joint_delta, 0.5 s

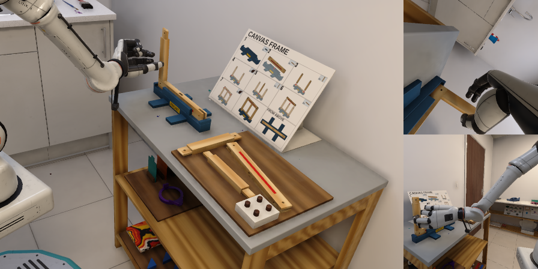R joints 3 8 134 -12 -63 -54, 715 40 148, 96 -28 -5, 28 96 -1, 44, tips 21 34 177, 34 99 178, 9 99 178, -14 57 94, -30 56 85. Torso joints 374. Base. Camera -251 -862 671, 70 48 -52, 61 -79 10

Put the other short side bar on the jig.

R643435460097633859501t500500500i500499500m500500500r500500500l500500500 B500500500
